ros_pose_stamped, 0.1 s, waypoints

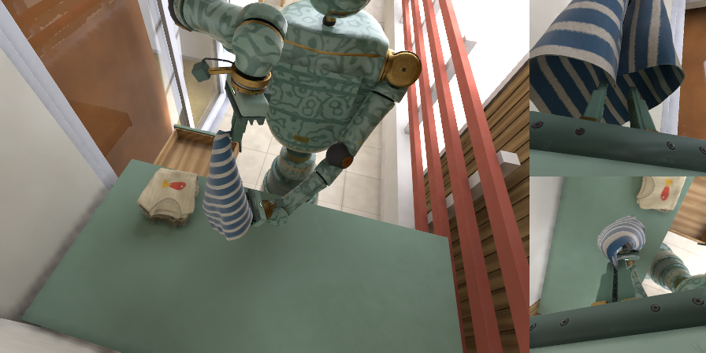R 494 -130 1374, 13 -17 -98, -83 -56 -1, 3. L 497 -160 1073, 37 -68 64, -88 -47 0, 29. Base. Camera 886 12 1811, -57 -11 -82, -25 97 5
right_pose: {position: {x: 0.4940, y: -0.1301, z: 1.3739}, orientation: {x: 0.877, y: -0.468, z: 0.099, w: 0.046}}
right_gripper: {position: 0.0030}
left_pose: {position: {x: 0.4966, y: -0.1600, z: 1.0727}, orientation: {x: 0.366, y: -0.217, z: 0.776, w: 0.466}}
left_gripper: {position: 0.0295}
base: {forward: 0.0000, left: 0.0000, turn_left: 0.000}

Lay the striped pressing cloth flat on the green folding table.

right_pose: {position: {x: 0.4933, y: -0.1291, z: 1.3740}, orientation: {x: 0.878, y: -0.468, z: 0.092, w: 0.045}}
right_gripper: {position: 0.0028}
left_pose: {position: {x: 0.4996, y: -0.1634, z: 1.0747}, orientation: {x: 0.367, y: -0.217, z: 0.776, w: 0.465}}
base: {forward: 0.0001, left: 0.0000, turn_left: 0.000}
